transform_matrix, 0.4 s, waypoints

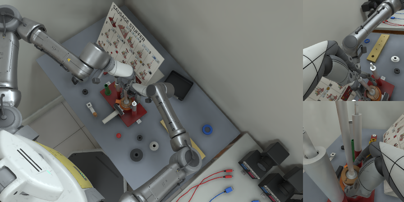R 509 82 96, -61 10 -79, 16 99 0, 37, tips 13 15 134, 16 87 135, 7 47 81, -11 44 72. L 509 83 308, -12 -12 -99, -70 71 0, 0, tips 18 -45 134, 26 -54 136, 7 -54 135, -11 -45 66. Base. Camera 236 -211 1340, 27 15 -95, 65 -76 7
right matrix: -0.780 0.156 -0.606 0.509 0.124 0.988 0.095 0.082 0.613 -0.001 -0.790 0.096; gripper: 0.037; thumb: 0.013 0.015 0.134; index: 0.016 0.087 0.135; middle: 0.007 0.047 0.081; ring: -0.011 0.044 0.072
left matrix: -0.700 -0.704 -0.121 0.509 -0.693 0.710 -0.122 0.083 0.172 -0.001 -0.985 0.308; gripper: 0.000; thumb: 0.018 -0.045 0.134; index: 0.026 -0.054 0.136; middle: 0.007 -0.054 0.135; ring: -0.011 -0.045 0.066
base: 0.000 0.000 0.000

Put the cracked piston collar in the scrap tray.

right gripper: 0.016; thumb: 0.015 0.046 0.127; index: 0.019 0.057 0.128; middle: 0.007 0.047 0.076; ring: -0.011 0.044 0.069
left matrix: -0.699 -0.705 -0.124 0.508 -0.694 0.710 -0.120 0.084 0.173 0.002 -0.985 0.304; thumb: 0.018 -0.051 0.132; index: 0.024 -0.049 0.134; middle: 0.007 -0.052 0.134; ring: -0.011 -0.044 0.066
